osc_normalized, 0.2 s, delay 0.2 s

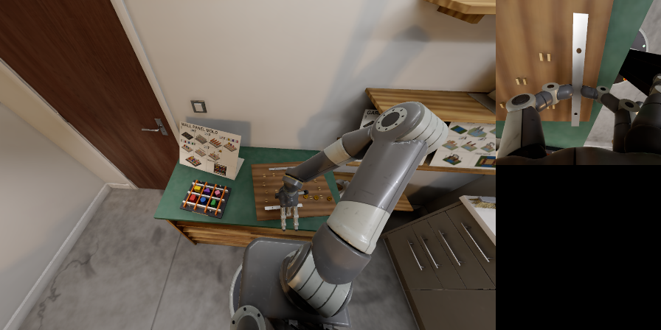R 404 -1 918, -4 -2 -100, -98 -19 4, 10, tips 0 -20 158, 30 126 156, 0 14 160, -30 120 161. Base. Camera 14 163 1792, 60 6 -79, 9 -100 0

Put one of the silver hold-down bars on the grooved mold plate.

[0.072, 0.286, 0.013, -0.003, -0.005, -0.051, 1.00, 0.000, 0.000, 0.000, 0.000, 0.000, 0.000, 0.000, 0.000, 0.000, 0.000, 0.000, 0.000, 0.000, 0.000, 0.000]
